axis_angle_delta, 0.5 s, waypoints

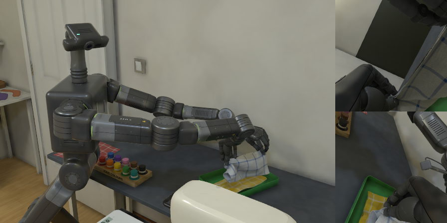R 591 -39 162, 6 -1 -100, -34 94 -3, 0, tips 15 41 126, 21 53 126, 3 50 127, -13 48 122, -28 49 109. L 765 63 160, 56 -6 -82, -50 77 -40, 0, tips 15 -38 125, 22 -51 126, 4 -50 126, -13 -47 122, -28 -49 109. Base. Camera 385 -1253 831, -3 94 -35, 100 3 0

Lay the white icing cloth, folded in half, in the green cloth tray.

right position: -0.2 0.0 -4.5; rotation: -0.91 -0.42 0.06 2.5; gripper: 0.1; thumb: 0.0 1.4 -0.4; index: -0.1 -1.0 -0.4; middle: 0.1 -0.6 -0.3; ring: 0.0 -0.1 0.0; little: 0.0 0.0 0.0
left position: 0.2 0.2 -4.4; rotation: 0.28 -0.95 0.16 1.4; gripper: 0.0; thumb: 0.1 -1.2 -0.3; index: -0.1 0.8 -0.2; middle: 0.0 0.3 -0.1; ring: 0.0 0.0 0.0; little: 0.0 0.0 0.0
base: 0.0 0.0 0.0
